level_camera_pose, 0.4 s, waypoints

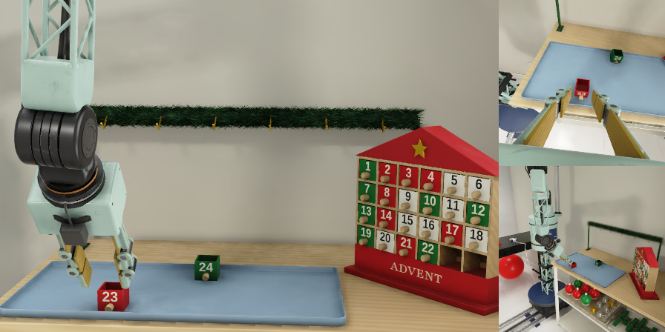R -235 364 1229, 4 74 67, 100 0 -6, 54. Base. Camera 448, 0 15 99, 100 -1 0
R441591557504574567600500494054 B500500500

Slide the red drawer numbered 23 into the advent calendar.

R442603562504574567600500494054
